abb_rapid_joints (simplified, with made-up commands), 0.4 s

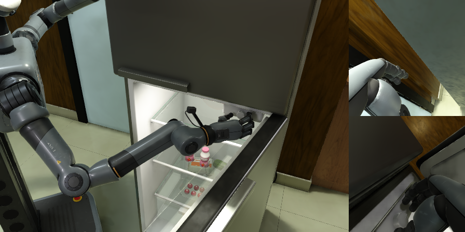R joints 17 42 4 92 42 -21 75, 728 -425 999, 76 63 -17, 65 -74 19, 42, tips 17 18 124, 26 79 124, 6 76 125, -15 76 121. L joints 42 85 -12 116 78 -86 39, 561 334 1094, 0 0 -100, -100 0 0, 96, tips 17 13 122, 29 -106 123, 6 -107 125, -18 -107 121. Torso joints 555. Camera 200 -1128 1600, 31 75 -58, 92 -38 0
T_ROB_R: MoveAbsJ [16.7,41.7,3.8,91.7,41.9,-21.1,75.3], v10, fine, tool0;
T_ROB_R: g_MoveTo 42.4;
T_ROB_R: Set_thumb [16.9,18.4,123.7];
T_ROB_R: Set_index [26.5,78.9,124.5];
T_ROB_R: Set_middle [5.6,75.7,124.9];
T_ROB_R: Set_ring [-15.1,75.6,121.2];
T_ROB_L: MoveAbsJ [41.9,84.7,-11.9,116.1,78.5,-86.5,39.0], v10, fine, tool0;
T_ROB_L: g_MoveTo 96.0;
T_ROB_L: Set_thumb [16.8,12.6,122.0];
T_ROB_L: Set_index [29.1,-105.9,123.5];
T_ROB_L: Set_middle [5.6,-106.9,124.6];
T_ROB_L: Set_ring [-18.0,-107.0,121.0];
Set_torso [554.9];

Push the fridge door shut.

T_ROB_R: MoveAbsJ [10.4,42.4,12.2,102.1,33.3,-32.7,81.5], v200, fine, tool0;
T_ROB_R: g_MoveTo 40.7;
T_ROB_R: Set_thumb [17.1,17.7,123.7];
T_ROB_R: Set_index [26.3,75.0,124.5];
T_ROB_R: Set_middle [5.6,75.6,124.8];
T_ROB_R: Set_ring [-15.2,75.6,121.2];
T_ROB_L: MoveAbsJ [41.5,84.9,-11.6,116.1,78.6,-86.3,38.9], v10, fine, tool0;
